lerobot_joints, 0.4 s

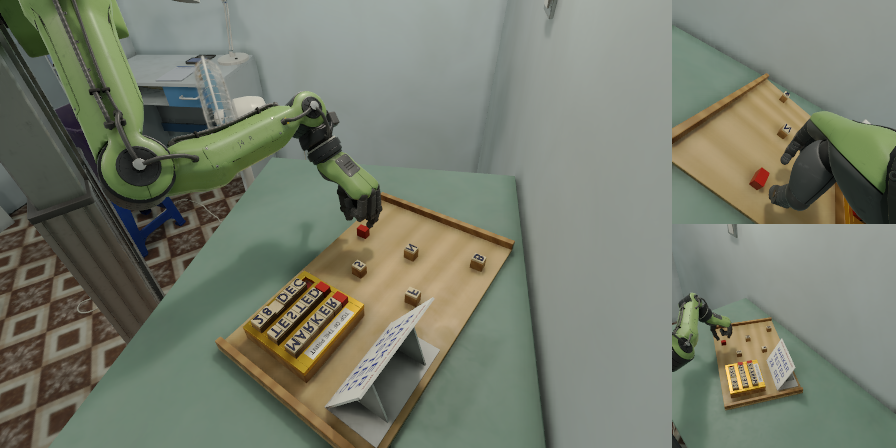R joints -13 38 108 -87 79, 364 -436 885, -4 -2 -100, 37 -93 0, 18, tips 15 24 124, 15 70 125, 7 44 74, -10 40 66. Torso joints 821. Base. Camera 46 -919 1361, 37 67 -64, 84 -54 -8
{"j1.pos": -13.1, "j2.pos": 38.0, "j3.pos": 108.4, "j4.pos": -87.1, "j5.pos": 79.1, "grip.pos": 19, "thumb_x.pos": 14.7, "thumb_y.pos": 23.9, "thumb_z.pos": 124.2, "index_x.pos": 15.4, "index_y.pos": 70.2, "index_z.pos": 125.4, "middle_x.pos": 6.6, "middle_y.pos": 43.8, "middle_z.pos": 74.0, "ring_x.pos": -9.8, "ring_y.pos": 40.1, "ring_z.pos": 65.8, "t1.pos": 820.7, "forward.pos": 0.0, "left.pos": 0.0, "turn_left.pos": 0.0}

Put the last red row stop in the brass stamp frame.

{"j1.pos": -9.5, "j2.pos": 34.4, "j3.pos": 102.2, "j4.pos": -85.9, "j5.pos": 79.8, "grip.pos": 19, "thumb_x.pos": 14.7, "thumb_y.pos": 23.8, "thumb_z.pos": 124.2, "index_x.pos": 15.3, "index_y.pos": 70.0, "index_z.pos": 125.4, "middle_x.pos": 6.6, "middle_y.pos": 43.1, "middle_z.pos": 74.2, "ring_x.pos": -9.8, "ring_y.pos": 40.2, "ring_z.pos": 65.2, "t1.pos": 820.7, "forward.pos": 0.0, "left.pos": 0.0, "turn_left.pos": 0.0}
